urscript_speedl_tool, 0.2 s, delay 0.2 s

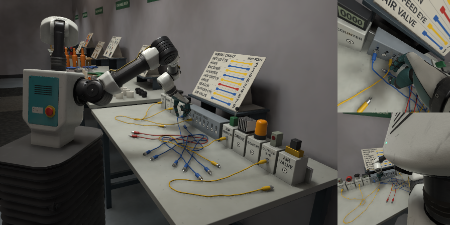R 84 439 1415, -1 100 0, 98 1 18, 20, tips 15 29 124, 24 65 125, 7 65 125, -10 40 66, -21 39 60. Base. Camera 522, 1 29 96, 100 -3 0

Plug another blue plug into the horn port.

speedl(in_tool([-0.001, 0.000, 0.000, 0.00, 0.00, 0.00]), a=5)
rq_move(200)
set_thumb([0.000, 0.000, 0.000])
set_index([0.000, 0.000, 0.000])
set_middle([0.000, 0.000, 0.000])
set_ring([0.000, 0.000, 0.000])
set_little([0.000, 0.000, 0.000])
set_base([-0.067, -0.080, 0.00])
